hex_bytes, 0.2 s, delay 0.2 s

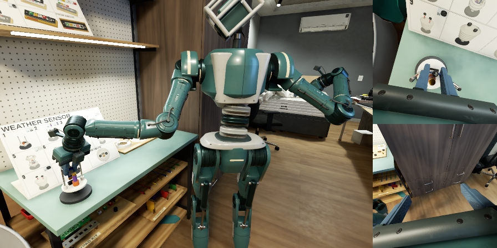R 700 162 1170, -52 53 67, 68 -22 70, 110. L -439 394 631, -38 91 20, 47 0 88, 23. Base. Camera 504, 0 31 95, 100 -1 0

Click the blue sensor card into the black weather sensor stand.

80080080080080080000080580681C800800800FFF800800800
